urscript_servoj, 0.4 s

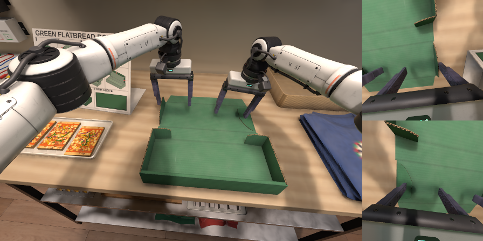R joints 86 17 -87 45 -89 81 -152, 642 -150 28, 8 14 -99, 0 99 14, 109. L joints 92 1 -92 33 -88 86 -148, 641 78 66, 8 -3 -100, 0 100 -3, 109. Torso joints 335. Base. Head 5 45. Camera 147 7 457, 71 6 -71, 9 -100 0
servoj([1.5028, 0.2924, -1.5227, 0.7908, -1.5495, 1.4139, -2.6448]) # right
rq_move(38) # right
servoj([1.6046, 0.0221, -1.6142, 0.5841, -1.5320, 1.4986, -2.5773]) # left
rq_move(38) # left
set_torso([0.335])
set_base([0.000, 0.000, 0.0000])
set_head([0.0881, 0.7864])

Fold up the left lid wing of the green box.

servoj([1.4796, 0.2906, -1.5099, 0.7716, -1.5305, 1.3932, -2.6695]) # right
rq_move(39) # right
servoj([1.5533, 0.0134, -1.5642, 0.5509, -1.4862, 1.4267, -2.6085]) # left
rq_move(40) # left
set_torso([0.333])
set_base([0.000, 0.000, -0.0007])
